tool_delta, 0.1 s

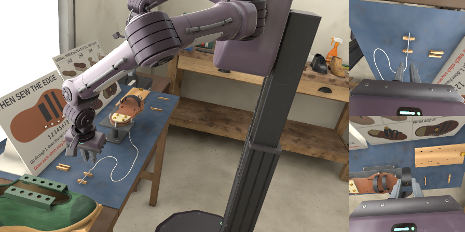R -127 433 1260, 0 100 0, 21 0 98, 25. L -194 586 801, 7 94 33, -98 0 21, 14. Base. Camera 646, 6 44 89, 99 -14 0

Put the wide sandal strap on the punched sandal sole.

R486455473500500500490 L500500500500500500500 B500500500
